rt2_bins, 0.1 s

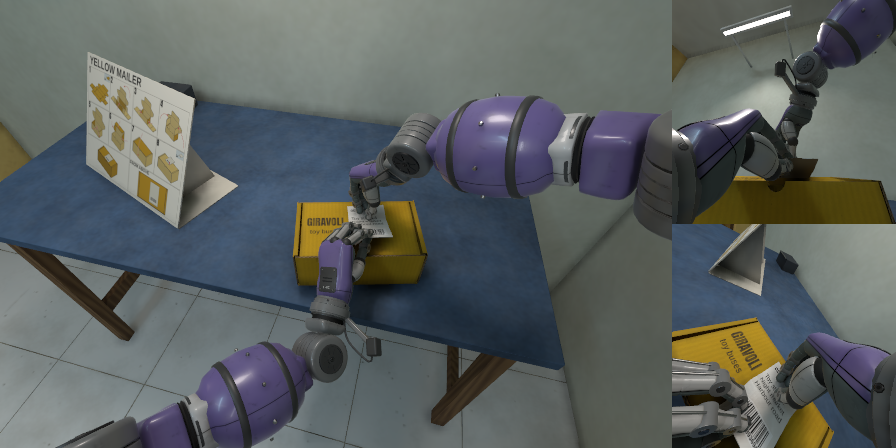R 604 -59 115, -7 -4 -100, 87 49 -8, 9, tips 15 35 124, 21 58 125, 4 59 125, -12 60 122. L 529 -55 123, 83 -51 -24, -42 -29 -86, 0, tips 15 -42 124, 21 -51 125, 4 -53 125, -12 -47 120. Base. Head 0 48. Camera 138 0 590, 67 0 -74, 0 -100 0

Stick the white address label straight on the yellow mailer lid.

0 128 128 128 128 128 128 220 128 128 128 128 128 128 128 128 128 128 128 128 128 128 129 128 128 128 255 128 130 128 128 127 128 128 126 128 128 127 128 128 128 128 128 128
